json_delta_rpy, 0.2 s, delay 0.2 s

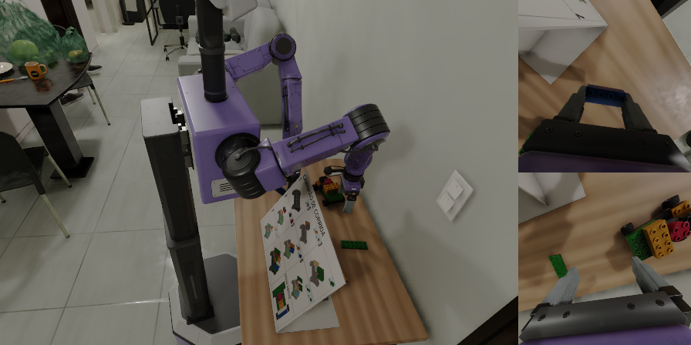R 500 -110 102, 1 1 -100, 34 94 1, 94. L 302 33 85, -14 -7 -99, -42 91 -1, 63. Base. Camera -88 -759 934, 25 71 -66, 95 -31 3

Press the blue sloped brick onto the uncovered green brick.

{"right": {"position": {"x": -2.3, "y": -25.6, "z": -4.1}, "rotation": {"roll": 0.2, "pitch": 0.0, "yaw": 16.3}}, "left": {"position": {"x": 30.6, "y": -10.6, "z": 7.1}, "rotation": {"roll": 0.1, "pitch": -0.1, "yaw": -16.7}, "grip": 0.54}}
